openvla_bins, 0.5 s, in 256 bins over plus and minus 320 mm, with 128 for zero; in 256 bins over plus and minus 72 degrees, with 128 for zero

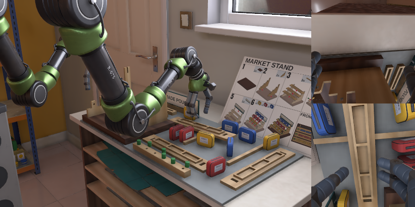R 170 33 1322, 7 95 29, -77 24 -59, 45, tips 0 -32 146, 12 31 147, -12 31 147. L -250 -103 1592, 31 93 22, 80 -38 47, 126, tips 0 75 145, 12 -74 147, -12 -74 147. Base. Camera 1419, -3 -94 -33

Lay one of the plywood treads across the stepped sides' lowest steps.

128 135 131 128 128 128 91 128 128 128 128 128 128 128 128 128 128 128 128 128 128 128 255 128 128 128 128 128 128 128 128 128 128 128 128
